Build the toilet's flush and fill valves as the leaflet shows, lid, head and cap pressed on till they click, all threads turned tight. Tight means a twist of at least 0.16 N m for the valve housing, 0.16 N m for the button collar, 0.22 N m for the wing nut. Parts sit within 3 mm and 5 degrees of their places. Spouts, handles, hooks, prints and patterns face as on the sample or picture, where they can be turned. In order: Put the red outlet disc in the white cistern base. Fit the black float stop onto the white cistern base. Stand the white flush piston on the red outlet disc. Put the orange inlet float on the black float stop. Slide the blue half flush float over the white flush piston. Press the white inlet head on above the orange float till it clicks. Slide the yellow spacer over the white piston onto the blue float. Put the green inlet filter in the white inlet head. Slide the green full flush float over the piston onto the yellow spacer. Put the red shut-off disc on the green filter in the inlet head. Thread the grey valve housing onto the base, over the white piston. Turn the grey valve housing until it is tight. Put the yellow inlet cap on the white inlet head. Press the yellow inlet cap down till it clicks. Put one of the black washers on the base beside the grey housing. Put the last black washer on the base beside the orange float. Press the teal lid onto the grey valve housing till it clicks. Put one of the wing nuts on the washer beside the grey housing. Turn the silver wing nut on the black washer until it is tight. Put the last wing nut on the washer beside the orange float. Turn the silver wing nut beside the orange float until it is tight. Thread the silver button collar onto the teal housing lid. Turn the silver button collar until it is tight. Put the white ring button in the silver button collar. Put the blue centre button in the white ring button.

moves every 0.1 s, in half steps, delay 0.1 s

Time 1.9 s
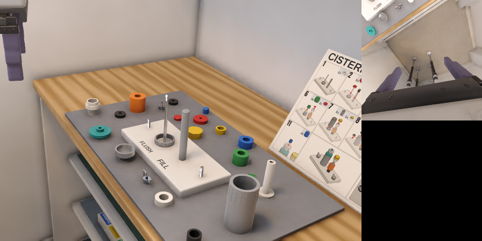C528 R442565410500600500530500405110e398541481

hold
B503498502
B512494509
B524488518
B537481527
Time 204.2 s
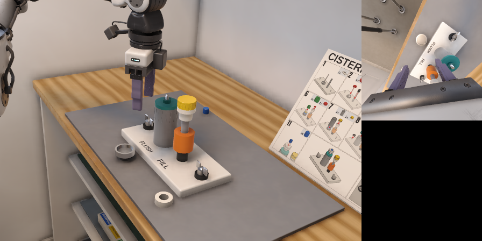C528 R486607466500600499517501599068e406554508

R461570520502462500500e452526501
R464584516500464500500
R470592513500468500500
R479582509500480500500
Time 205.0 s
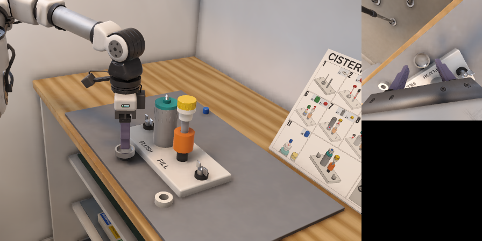C528 R477634470500600499486501599068e396564509

hold
hold
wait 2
R500508500
R500520500
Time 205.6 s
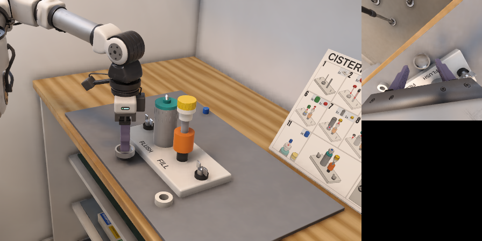C528 R477635470500600500486500599068e397565509

R500532500
R500536500
R500530500
R500520500
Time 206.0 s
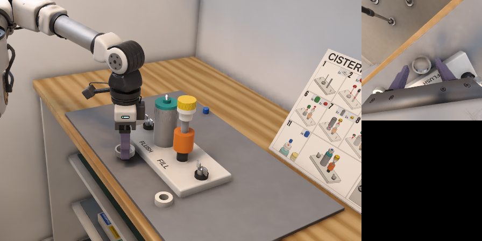C528 R477642470500600500486500599068e398568510

hold
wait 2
R500500500500500500474
hold
hold
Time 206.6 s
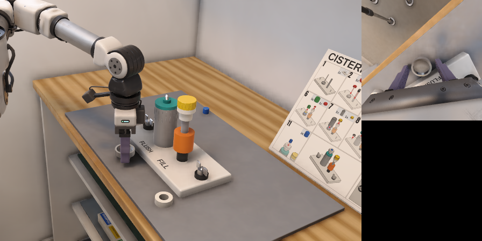C528 R477643470500600500486500599068e398568510

hold
hold
hold
R500494500
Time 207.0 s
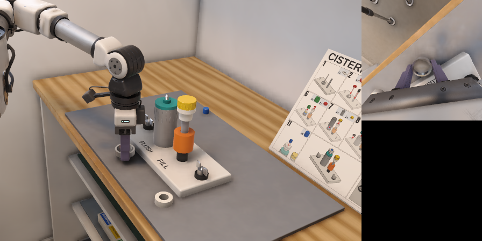C528 R477643470500600500486500599047e398568510

R500482500500500500493
R502462502500496500500
R507440503500488500504
R511428506500478500500
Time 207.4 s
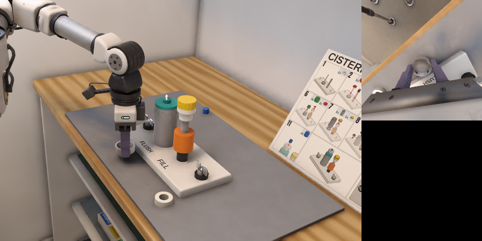C528 R478638470500600499485501599047e397565509

R513426508500470500500
R515434508500464502500
R518442509500462502500
R520450509500462500500
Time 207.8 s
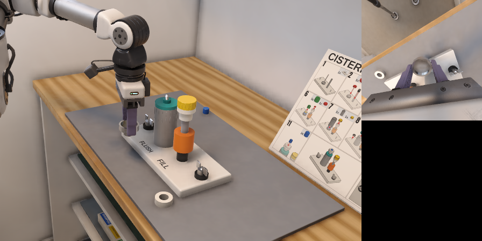C528 R481623472500600500463500593047e398556507

R518456511500462500500e509474493
R518462511500462500500e512488498
R518466509500462500500e515504504
R518468509500462500500e515508506
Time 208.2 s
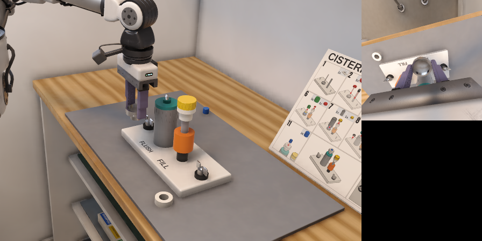C528 R484614474500600500440500580047e401553507

R518470509500462500500
R518472509500462500500e514490498
R518474511502462500500e517502504
R518476511502462500500e517508505
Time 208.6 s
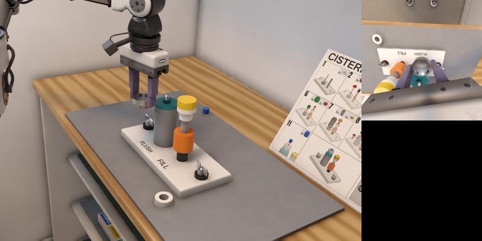C528 R488608476500600500421500561047e404553507

R520478509500462500500
R518480509500462500500
R518480509500462500500
R518482511500462500500e512486496
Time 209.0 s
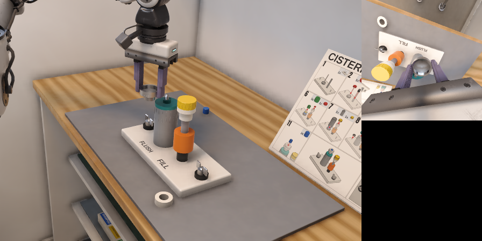C528 R492604478500600500407500538047e407550506

R518482511500464500500e517504504
R518484509500464500500e517510505
R518486509500462500500e516500502
R518488509500462500500
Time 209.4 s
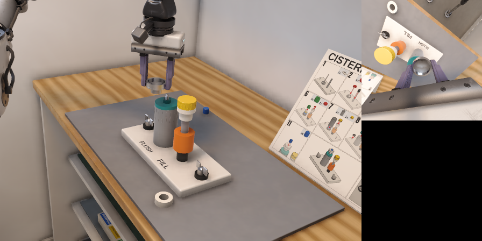C528 R495601480500600500401500512047e410551507

R518490509502462500500e514488496
R518492509502462500500e517508504
R518496509500464500500e517516507
R516500510500470498500
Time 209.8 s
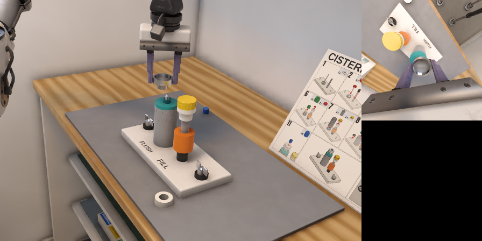C528 R499599482500600500401500485047e413551507

R511504506500476500500
R507508503500484500500
R504510501500490500500
R502510502
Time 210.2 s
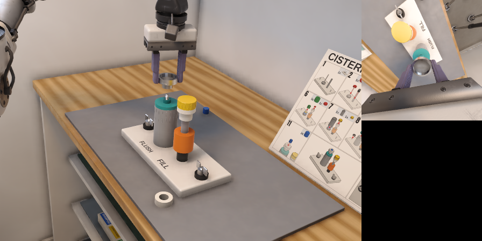C528 R501600483500600500404500470047e414550507

hold
hold
hold
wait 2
R500508498
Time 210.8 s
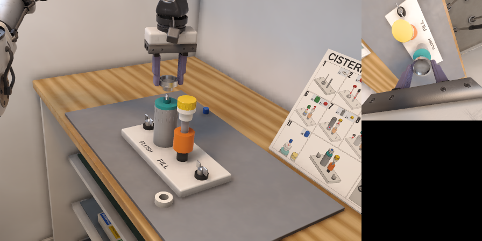C528 R501601483500600500405500469047e414551507

R500516498
R500520498
R500518500
R500516500
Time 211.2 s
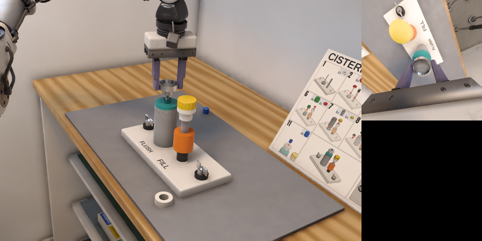C528 R501604483500600500405500469047e414552507

R500514500
R500510500
hold
hold
hold
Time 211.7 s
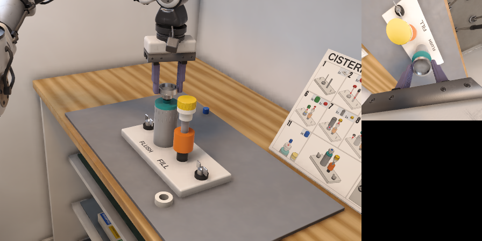C528 R501606483500600500405500470047e414552507

hold
R500504500500542500500
R500504500500586500500
R500504502500612500500
R500504502500614500500e510544513
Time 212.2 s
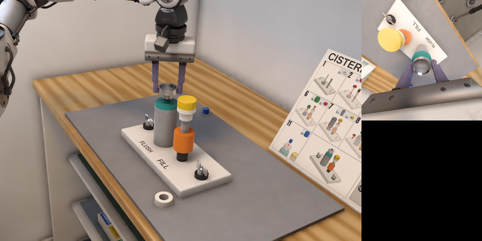C528 R501606483500600500401500516047e415557509

R500504502500614500500
R500504502500614502500e509520505
R500504502500614502500e502504502
R500504502500614500500
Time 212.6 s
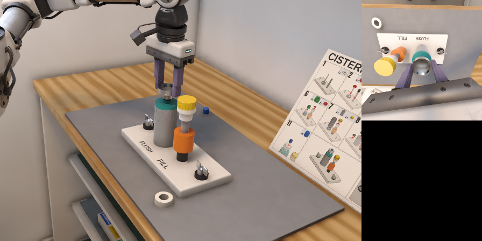C528 R501606483500600500441500581047e416562510

R500504502500614500500e500500500
R500504502500616500500e498500500
R500504502502616500500e500502500
R500504502502614500500e500496498
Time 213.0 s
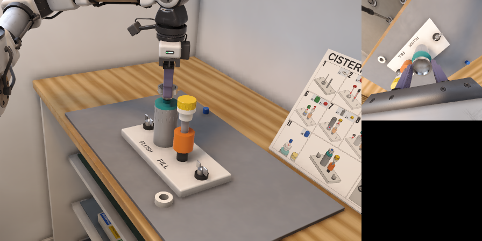C528 R501606483500600500517500599047e416562511

R500504502502614500500
R500504502502614500500e500494498
R500504502502614500500e496498501
R500504502502614500500
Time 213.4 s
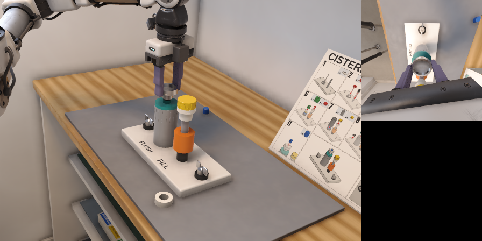C528 R501606483500600500581500558047e416562510

R500504502502614500500e498500500
R500504502502614500500e498496498
R500504502502614500500
R500504502500616500500e498500500
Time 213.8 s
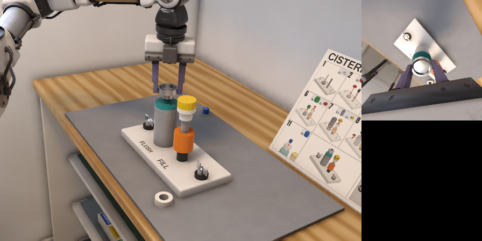C528 R501606483500600500599500484047e417563511

R500504502500616500500
R500504502500614500500e500500500
R500504502500614500500e498496498
R500504502500614500500
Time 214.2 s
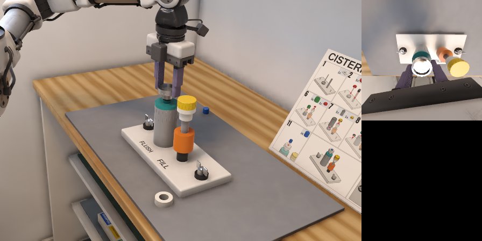C528 R501606483500600500558500418047e417562510

R500504502500614500500
R500504502500608500513e505530507
R500504502500580500500
R500504502500548500500
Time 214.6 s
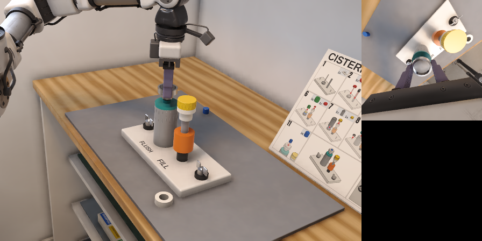C528 R501606483500600500492500400047e418566511

R500504502500522500500
hold
hold
hold
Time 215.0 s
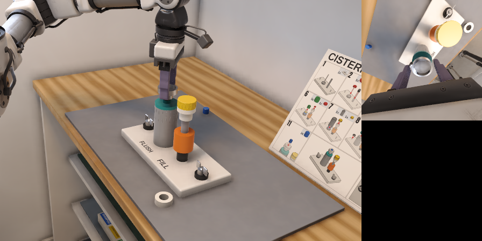C528 R501606483500600500482500402060e418567512

hold
R500500500500454500500
R500500500500408500500
R500500500500382500500
R500500500500382500500
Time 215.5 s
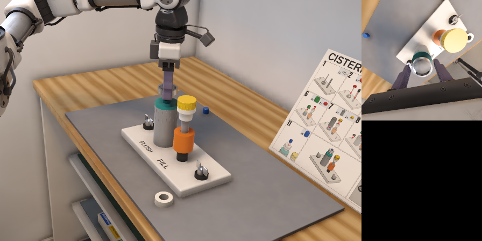C528 R501607483500600500522500402060e417563511

R500500500500382500500
R500500500500382500500
R500500500500382500500e490454485
R500500500500382500500
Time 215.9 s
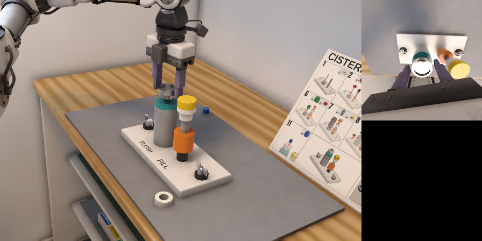C528 R501607483500600500586500450060e415555508

R500500500500382500500e495482495
R500500500500380498500e498494498
R500500500500382498500e500502500
R500500500500382500500e500498498
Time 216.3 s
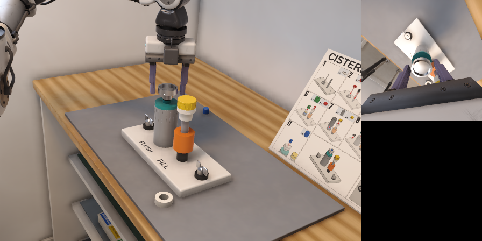C528 R501607483500600500595500530060e414552507

R500500498500382500500e502508502
R500500500500380500500e502504502
R500500500500382500500e500498500
R500500500500382500500e500498500
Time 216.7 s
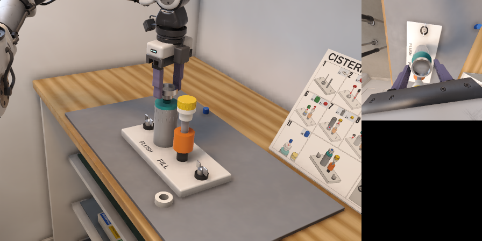C528 R501606483500600500543500590060e414552508

R500500500500382500500e500496498
R500500500500382500500e500506502
R500500500502380500500e500494498
R500500500500380500500e500504502
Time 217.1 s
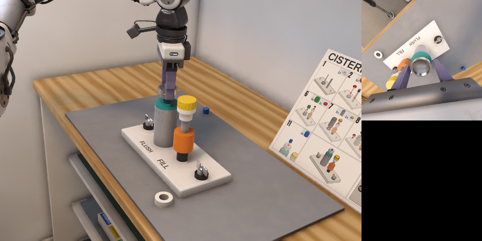C528 R501607483500600500463500593060e414552507

R500500500500382500500e500496498
R500500500500382500500e501510504
R500500500502382500500e500500500
R500500500500382500500e500500500
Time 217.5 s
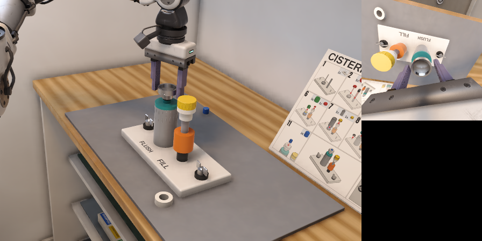C528 R501606483500600500406500535060e415553508

R500500500500382500500e500496498
R500500500500388500500
R500500500500426500500
hold
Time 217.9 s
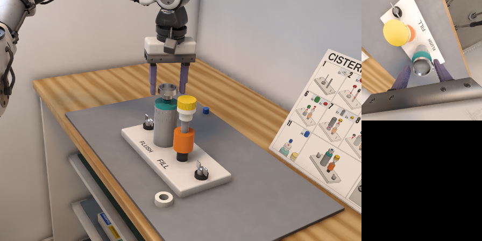C528 R501607483500600500409500459060e414550507

R500500500
R500500500500500500485
hold
R500500500
hold
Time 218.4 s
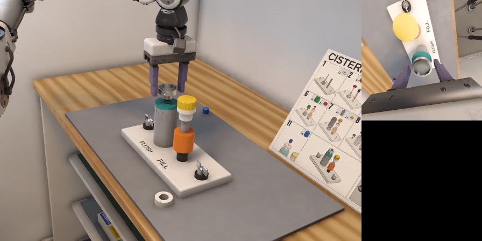C528 R501606483500600500411500453060e414550506

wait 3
R500500500500500500497
hold
hold
R500500500500546500500
R500500500500590500500
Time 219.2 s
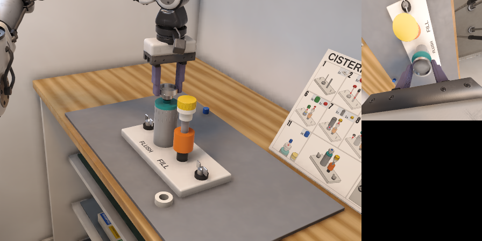C528 R501606483500600500411500455047e414551507

R500500500500614500500e509548517
R500500500500616500500
R500500500500618500500
R500500500500618500500
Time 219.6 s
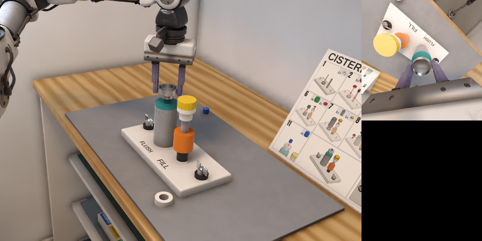C528 R501607483500600500405500531047e416560510

R500500500500616500500
R500500500500616500500e500506502
R500500500500616500500
R500500500500616500500e498494498
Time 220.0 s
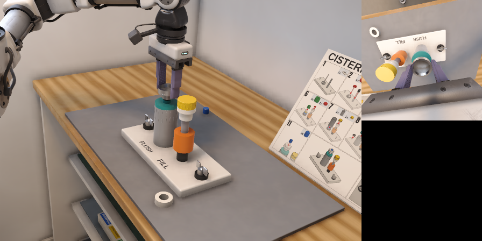C528 R501607483500600500457500590047e417563511

R500500502500616500500e498494498
R498500502500616502500
R498500502500616502500e500498500
R500500502500618500500e500500500
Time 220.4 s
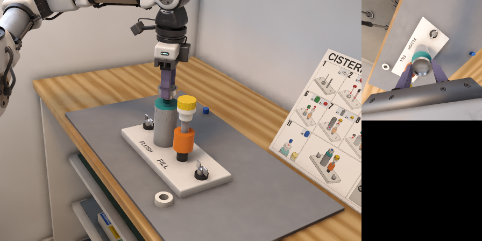C528 R501607483500600500536500593047e417563511

R500500502500618500500e500500500
R500500502500616500500e498494498
R500500502500616500500
R500500502500616500500e500498500
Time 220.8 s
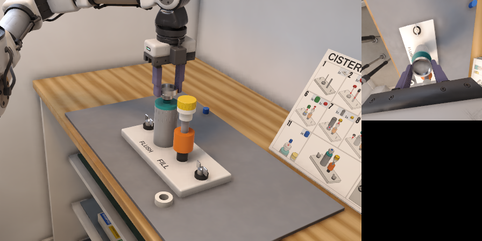C528 R501607483500600500593500538047e416563511

R500500502500616500500e498498500
R501500504502616500500
R501500504502616500500e500494498
R500500502502616500500e500494498
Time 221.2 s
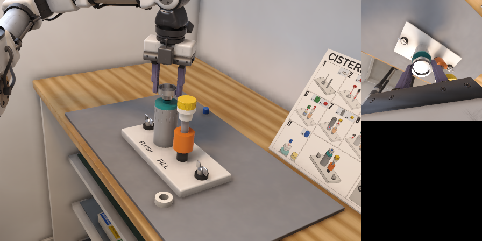C528 R501607483500600500591500459047e417563511

R500500502500616500500e500500500
R500500502500618500500e500496498
R500500502502618500500
R500500502502610500513
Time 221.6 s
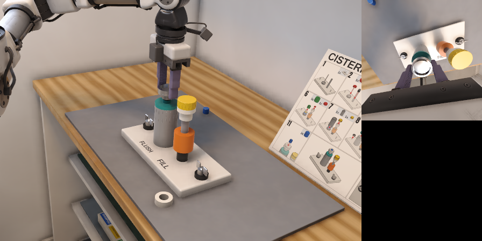C528 R501607483500600500533500405047e416563511

R500500502500580500500
R500500502500546500500
R500500502502520500500
hold
